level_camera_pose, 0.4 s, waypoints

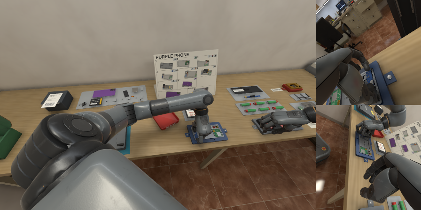R 531 506 279, 1 100 0, -93 1 38, 21, tips 17 28 124, 25 66 125, 6 66 125, -14 66 121. L 209 592 295, 0 100 -1, -24 1 97, 18, tips 18 -22 108, 26 -69 109, 6 -45 65, -13 -42 58. Base. Head 36 49. Camera 606, 0 76 66, 100 0 0
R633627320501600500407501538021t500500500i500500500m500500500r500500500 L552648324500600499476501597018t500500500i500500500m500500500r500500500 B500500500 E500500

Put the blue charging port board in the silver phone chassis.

Rt500501500 L552648324500600499476501597003t501497499i500505498
